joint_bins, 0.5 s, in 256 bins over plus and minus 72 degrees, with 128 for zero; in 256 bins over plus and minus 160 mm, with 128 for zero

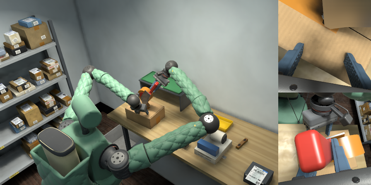R joints 103 36 -80 97 -34 93 63, 651 -26 316, -55 43 -72, 0 86 51, 24. L joints 111 34 -98 134 77 -95 117, 587 50 120, 48 16 -86, 31 -95 0, 72. Torso joints 463. Base. Camera -503 -1059 1305, 59 60 -54, 65 -75 -12

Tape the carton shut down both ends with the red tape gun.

121 141 133 133 132 125 116 0 128 128 128 128 128 128 128 168 128 128 128 128
